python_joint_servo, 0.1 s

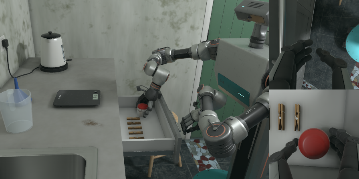R joints 63 48 -71 117 -128 87 -23, 518 -209 26, 38 -2 -92, -4 -100 0, 76, tips 0 -48 145, 23 46 147, 0 46 147, -23 52 146. L joints 65 15 -94 132 -145 95 -74, 333 -21 -3, 43 -26 -86, -89 4 -46, 9, tips 0 14 145, 23 -12 146, 0 -13 146, -23 -13 146. Torso joints 605. Base. Camera 920 964 736, -26 -87 -42, -96 26 4
right.servo_j([1.095, 0.838, -1.242, 2.040, -2.229, 1.524, -0.409])
right.gripper.move(0.076)
right.move_thumb(0.000, -0.048, 0.145)
right.move_index(0.023, 0.046, 0.147)
right.move_middle(0.000, 0.046, 0.147)
right.move_ring(-0.023, 0.052, 0.146)
left.servo_j([1.131, 0.263, -1.637, 2.302, -2.538, 1.655, -1.291])
left.gripper.move(0.009)
left.move_thumb(0.000, 0.014, 0.145)
left.move_index(0.023, -0.012, 0.146)
left.move_middle(0.000, -0.013, 0.146)
left.move_ring(-0.023, -0.013, 0.146)
torso.move(0.605)
base.move(0.000, 0.000, 0.000)

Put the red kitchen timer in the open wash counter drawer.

right.servo_j([1.101, 0.841, -1.236, 2.045, -2.219, 1.528, -0.409])
right.gripper.move(0.083)
right.move_thumb(0.000, -0.052, 0.145)
right.move_index(0.023, 0.049, 0.147)
right.move_middle(0.000, 0.050, 0.147)
right.move_ring(-0.023, 0.053, 0.146)
left.gripper.move(0.010)
left.move_thumb(0.000, 0.015, 0.145)
